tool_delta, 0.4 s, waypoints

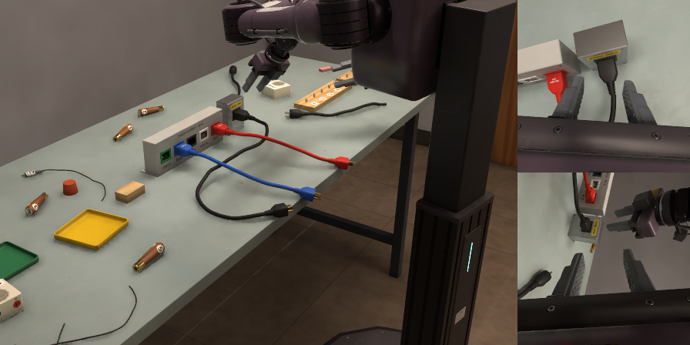R 231 651 1902, -97 22 -11, -20 -96 -19, 46. L -19 674 1877, -49 82 29, 74 21 64, 46. Base. Camera 834, 0 45 89, 100 0 0

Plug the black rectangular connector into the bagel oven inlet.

done
